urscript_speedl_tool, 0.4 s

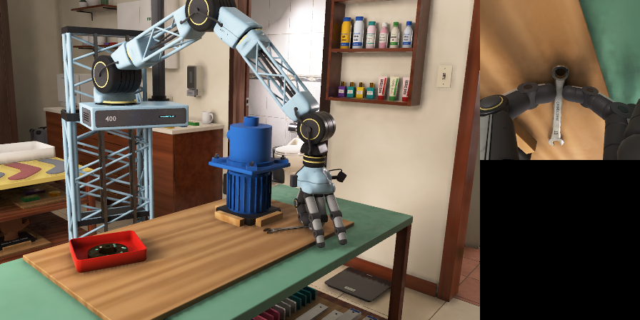R 202 425 1149, 0 100 2, 32 2 -95, 7, tips 0 -17 157, 30 119 162, 0 13 159, -30 116 164. Base. Camera 1240, 0 21 98, 100 -2 0

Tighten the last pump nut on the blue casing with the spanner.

speedl(in_tool([-0.001, -0.002, -0.032, 0.00, 0.00, 0.00]), a=5)
rq_move(255)
set_thumb([0.000, 0.000, 0.000])
set_index([0.000, -0.009, 0.006])
set_middle([0.000, -0.003, -0.001])
set_ring([0.000, -0.005, 0.005])
set_base([0.000, 0.000, 0.000])
